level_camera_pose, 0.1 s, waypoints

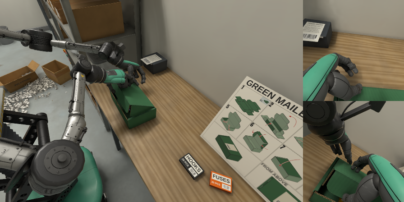R -139 480 562, 13 97 21, 85 -22 48, 63, tips 15 7 124, 23 84 125, 6 84 125, -10 41 65, -21 39 59. L -58 512 636, 39 73 -56, -65 -21 -73, 26, tips 18 -27 124, 24 -68 125, 6 -68 125, -10 -40 66, -21 -39 59. Base. Camera 1394, 1 72 70, 100 -1 0
R465620390513597521585478548063t500500500i500500500m500500500r500500500l500500500 L486628409539573444435479427026t500500500i500500500m500500500r500500500l500500500 B500500500

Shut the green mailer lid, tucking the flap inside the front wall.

R465624390524593528581465547047t500508500i500501500r500500501l500500499 L485629409538573444434480428030t491504500m501501500
